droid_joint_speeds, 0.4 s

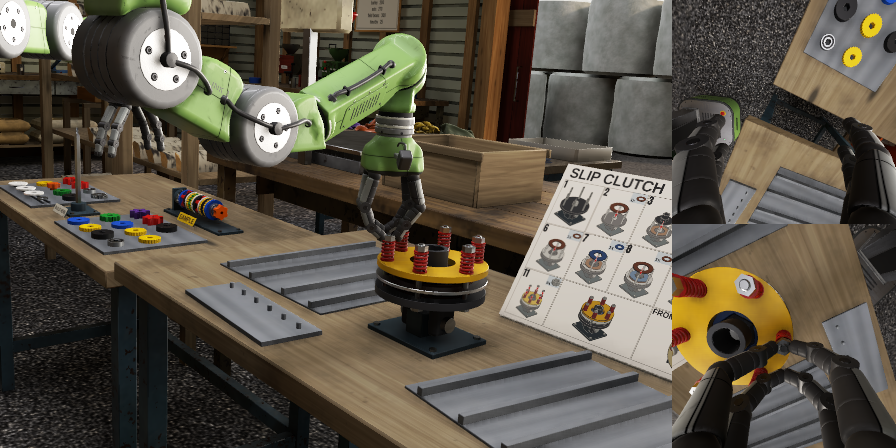R joints 9 -3 56 59 123 145 -19, 523 -267 990, 0 1 -100, -68 74 0, 10, tips 18 -13 146, 18 13 146, -18 5 145, -18 -4 145. L joints 22 37 40 24 136 125 -61, 623 416 1035, 1 0 -100, 100 9 1, 126, tips 19 74 147, 18 -74 147, -18 -74 146, -18 74 147. Torso joints 820. Base. Camera -482 -799 1250, 83 52 -22, 54 -84 6

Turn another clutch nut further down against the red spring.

[0.08, 0.24, -0.44, 0.30, -0.20, 0.26, 1.92, 1.00, 0.000, 0.000, 0.000, 0.000, 0.000, 0.000, 0.000, 0.000, 0.000, 0.000, 0.000, 0.000, 0.00, 0.00, 0.00, 0.00, 0.00, 0.00, 0.00, 0.00, 0.000, 0.000, 0.000, 0.000, 0.000, 0.000, 0.000, 0.000, 0.000, 0.000, 0.000, 0.000, 0.000, 0.000, 0.000, 0.000]
